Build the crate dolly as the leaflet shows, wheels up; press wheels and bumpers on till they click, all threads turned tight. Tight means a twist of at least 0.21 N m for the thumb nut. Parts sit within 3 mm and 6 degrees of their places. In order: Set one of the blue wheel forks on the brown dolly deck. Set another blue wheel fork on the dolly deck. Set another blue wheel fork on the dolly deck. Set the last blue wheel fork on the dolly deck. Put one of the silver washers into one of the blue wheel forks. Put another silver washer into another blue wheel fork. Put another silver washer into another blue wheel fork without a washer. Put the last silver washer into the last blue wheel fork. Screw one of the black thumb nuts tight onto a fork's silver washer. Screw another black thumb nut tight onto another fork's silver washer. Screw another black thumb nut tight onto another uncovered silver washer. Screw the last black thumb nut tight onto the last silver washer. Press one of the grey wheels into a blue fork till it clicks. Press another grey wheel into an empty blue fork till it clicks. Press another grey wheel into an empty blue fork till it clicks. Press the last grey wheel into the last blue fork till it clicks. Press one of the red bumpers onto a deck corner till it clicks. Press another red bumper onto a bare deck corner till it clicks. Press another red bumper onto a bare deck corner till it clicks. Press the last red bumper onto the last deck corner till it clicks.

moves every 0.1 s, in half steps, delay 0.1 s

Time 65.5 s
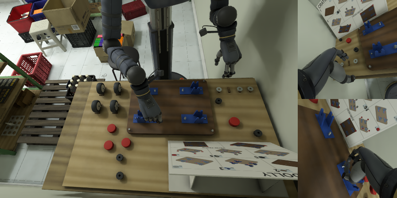C560 R489663318491599495552501414010t518529607i518564608m506544564r490542558l478541552e439631407 L571646368500600502474498596063t515492624i521415625m504414625r491467567l480466561e586635458

hold
hold
R500502500
R500504500
R500508502
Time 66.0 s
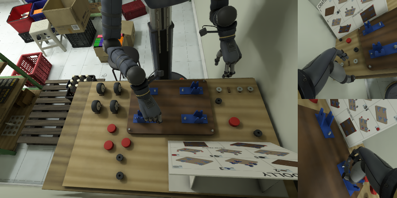C560 R489663318491600495551500414010t518529607i518564608m506544564r490542558l478541552e439631407 L571646368500600502474498596063t515492624i521415625m504414625r491467567l480466561e586635458

R500510502
R500510500
R500512500
R500512500
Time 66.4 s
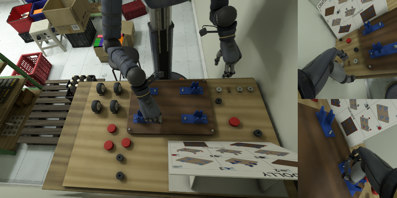C560 R489665318491600495551500414010t518529607i518564608m506544564r490542558l478541552e439631408 L571646368500600502474498596063t515492624i521415625m504414625r491467567l480466561e586635458

R500510500
R500510500
R500512502
R500510502
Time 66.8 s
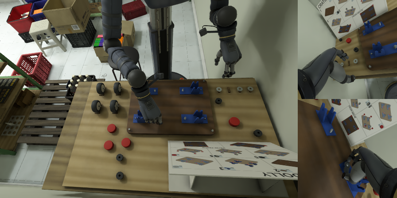C560 R489668318491600495551500414010t518529607i518564608m506544564r490542558l478541552e440631409 L571646368500600502474498596063t515492624i521415625m504414625r491467567l480466561e586635458

R500504500
hold
hold
Li500499500m500501500
Lt500504501i499495501m500510498
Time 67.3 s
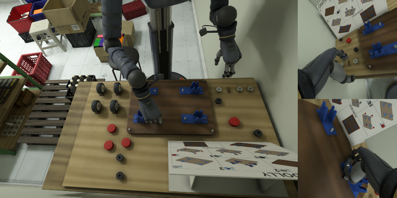C560 R489669318491600495551500414010t518529607i518563608m506544564r490542558l478541552e440631409 L571646368500600502474498596063t515492624i521414625m504414625r491467567l480466561e586635458

Lt500511501i497488501m501530483r499499500l500499499
Lt500516499i495484499m501537464r499497499l500498499
Lt500515497i495487497m501527458r499495497l500498500
Lt500510498m501512472r500495500l499497498
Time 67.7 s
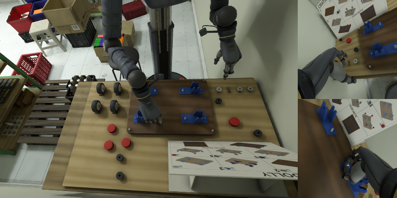C560 R489669319491600495551500414010t518529607i518564608m506544564r490542558l478541552e440631409 L571646368500600502474498596066t515505625i517399625m505450598r490465566l480464560e586635458

Lt500505499m501503489r500496500l499497499
Li500497499m501501493r500498500
Lr500499500l500499501
hold
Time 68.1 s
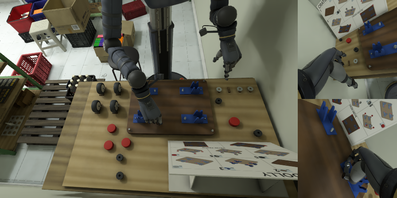C560 R489669319491600495551500414010t518529607i518564608m506544564r490542558l478541552e440631409 L571646368500600502474498596071t515513623i515397625m506456576r490460566l479461559e586635458

Rt500501499i500498499 L510498496500494500500t500493502i500509501e510498494
R500500500t500501500i500499500 L533492485500480500500t500488501i500512501e527494479
R500498500t500498500i500501500 L553492476498470500500t500489501i500511500e521494471
Rt500497500i500503500 L559500471498464500500t500490499i500505498e503498476
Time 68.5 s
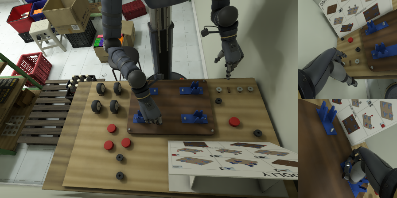C560 R489668319491600495551500414010t518529607i518564608m506544564r490542558l478541552e440631409 L576645366500600502464498593057t515503625i515407627m506456574r490460566l479461560e589634454

R500496500t500496500i500505500m500500501 L561512471498462500500t500491494i500508488
R500494500t499493501i499508500m500499505r500498503l501498503 L561520471498462498500t500488487i501512482
R500484500t499495500m500499507r501497504 L559534471498464498500t501489484i501510485e509498482
R498464500t499497499i499504500m500499507r500499506l500499506 L559552471498466500500t501489488i501508493e523496485
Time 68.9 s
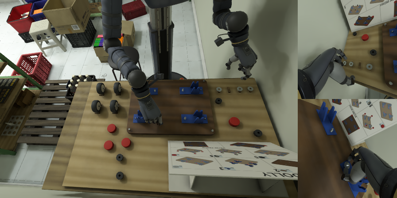C560 R489667319491600495551500414021t517522607i517571608m506543569r490540560l479540554e440631408 L591649359500600501437499577033t516487613i516422609m506456574r490460566l479461560e589634450

R490442504500502500500m500500505l500500504 L551564476498470500500t500495494i500503499e512498493
R475424515500508498500r500501503l500500503 L531568487500480498500t500497498i500503500
R455420526500516498500r500500502 L512554495500492498500t500499499i500502499
R438430537502522496500m500500501r500500502l500500501 L502526500t500493498i501507497m500500498r500500498l500500498
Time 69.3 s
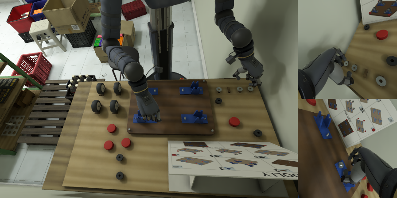C560 R485654321492600495548500412022t516521606i517573608m506543573r490540565l478539558e436630409 L599662355500600501426499567026t516482607i516426608m506456574r490460566l479461560e590634450

R426446545502526496500 Lt500499499i500502499m499500500r499500500l501500500
R418460550502530496500 Lt501494499i501506499m500500498r500499499l500500499
R416468550502530496500l501500501 Lt500501501i499497502m500500501r500500501l500500501
R412476552502530496500e477494565 Lr500500501
